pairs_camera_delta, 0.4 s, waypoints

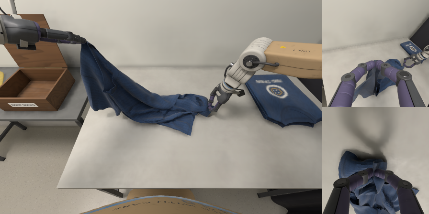R 239 -2 651, -14 50 85, -9 85 -51, 0, tips 0 -10 144, 0 5 143. L -242 -196 394, 60 -23 77, 80 17 -57, 0, tips 0 8 148, 0 -7 148. Base. Head 0 51. Camera 568, 0 -62 -78

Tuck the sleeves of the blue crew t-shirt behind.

R: position x=+40 y=-27 z=+29 rotation rx=+0.2 ry=+0.1 rz=+0.1 thumb thumb_x=+0 thumb_y=+25 thumb_z=-14 index index_x=+0 index_y=-34 index_z=-24 | L: position x=+0 y=+0 z=+0 thumb thumb_x=+0 thumb_y=-35 thumb_z=-23 index index_x=+0 index_y=+46 index_z=-37 | base forward=+0 left=+0 turn_left=+0.0
